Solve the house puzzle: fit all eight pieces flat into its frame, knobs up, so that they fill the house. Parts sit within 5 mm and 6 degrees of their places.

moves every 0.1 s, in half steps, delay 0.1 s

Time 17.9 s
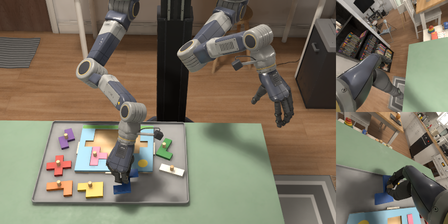C545 R472776444500600500463500407005t515534624i524556626m506554625r490541559l479540554e436738528 L585715465500600500442500581096t515512623i521394624m504394625r487393622l472396602e530713525

R458502573500506500500r499501498l500501498e435536570
R452504585503506499500
R450504592503506499500
R450504592502506501500e452542600
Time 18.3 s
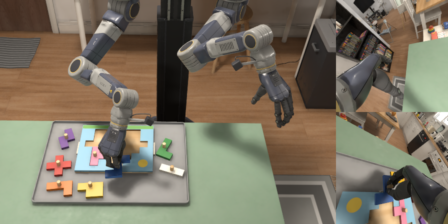C545 R463775461500600500459500409005t515534624i524556626m506554625r490542557l478541552e425745540 L585715465500600500442500581096t515512623i521394624m504394625r487393622l472396602e530713525

R450502592502506501500e458536604
R450502592503506499500e467536610
R449504589503506499500e476536613
R455504580502504501500e486530610
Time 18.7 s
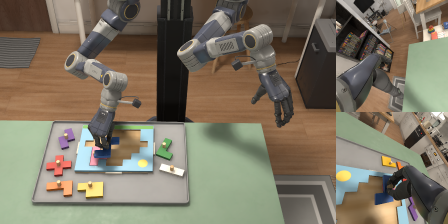C545 R451775482500600499455500411005t515534624i524556626m506554625r490542556l478542551e417753560 L585715465500600500442500581096t515512623i521394624m504394625r487393622l472396602e530713525

R462504569502504501500e496524602
R475516546e504520586
R487528523e507516569
R496528507
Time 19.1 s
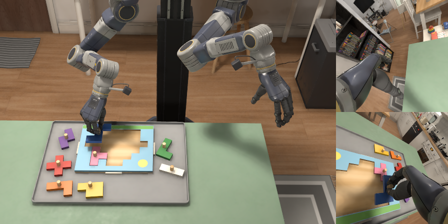C545 R442776498500600499452500412005t515534624i524556626m506554625r490542556l478542551e416758577 L585715465500600500442500581096t515512623i521394624m504394625r487393622l472396602e530713525

R499524497
R501516496
hold
hold
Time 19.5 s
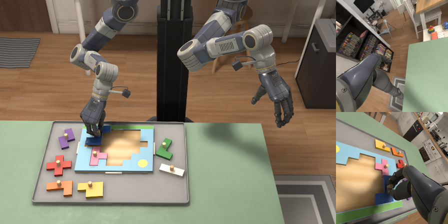C545 R441781499500600500453500412005t515534624i524556626m506554625r490542556l478542551e417760581 L585715465500600500442500581096t515512623i521394624m504394625r487393622l472396602e530713525

hold
R501506496500504500500
R499510494500506500500
R499510494
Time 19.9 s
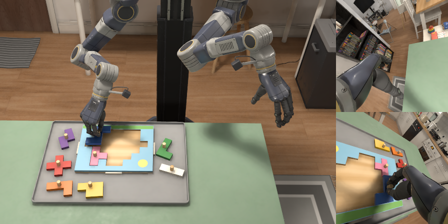C545 R441781499500600500451500413005t515534624i524556626m506554625r490542556l478542551e418760582 L585715465500600500442500581096t515512623i521394624m504394625r487393622l472396602e530713525

R501508496
R501508496
R501510496
R501512496
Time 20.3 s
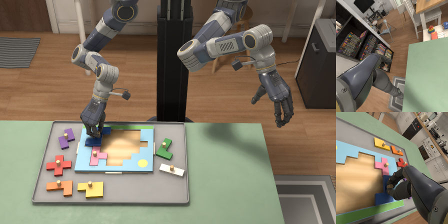C545 R441783499500600500450500413005t515534624i524556626m506554625r490542556l478542551e418761582 L585715465500600500442500581096t515512623i521394624m504394625r487393622l472396602e530713525

R502514494i498494498m500497499r500501499
R502512494
R499508494
R493504496
